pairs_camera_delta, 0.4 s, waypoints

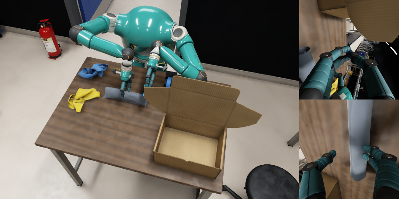R -144 -44 1412, -11 84 53, 23 -50 84, 64, tips 0 -41 146, 12 40 147, -12 40 147. L -12 -77 1292, -24 94 -23, -14 -27 -95, 0, tips 0 2 145, 12 -6 147, -12 -2 146. Base. Camera 1184, 1 -60 -80

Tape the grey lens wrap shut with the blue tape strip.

R: position x=+0 y=+2 z=+4 rotation rx=+0.3 ry=+0.0 rz=+0.0 grip=-1 thumb thumb_x=+0 thumb_y=-1 thumb_z=+0 index index_x=+0 index_y=+0 index_z=+0 middle middle_x=+0 middle_y=+0 middle_z=+0 | L: position x=+1 y=+0 z=+1 thumb thumb_x=+0 thumb_y=-13 thumb_z=-7 index index_x=+0 index_y=+13 index_z=-6 middle middle_x=+0 middle_y=+9 middle_z=-4 | base forward=-1 left=+0 turn_left=+0.0
